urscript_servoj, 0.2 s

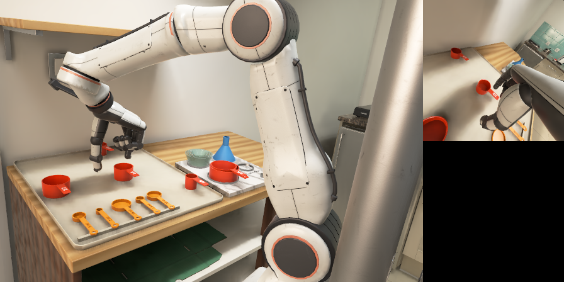R joints -13 14 98 -65 82 87, 638 -14 980, 11 -1 -99, 18 -98 3, 61, tips 22 10 177, 21 123 178, 9 62 105, -14 56 94, -30 56 85. Torso joints 430. Base. Camera -110 490 1328, 60 -75 -30, -76 -64 9
servoj([-0.2233, 0.2433, 1.7178, -1.1430, 1.4396, 1.5129])
rq_move(142)
set_thumb([0.022, 0.010, 0.177])
set_index([0.021, 0.123, 0.178])
set_middle([0.009, 0.062, 0.105])
set_ring([-0.014, 0.056, 0.094])
set_little([-0.030, 0.056, 0.085])
set_torso([0.430])
set_base([0.000, 0.000, 0.0000])

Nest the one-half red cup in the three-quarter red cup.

servoj([-0.3069, 0.3936, 1.5092, -1.1616, 1.5948, 1.5020])
rq_move(141)
set_index([0.021, 0.122, 0.178])
set_ring([-0.014, 0.057, 0.094])
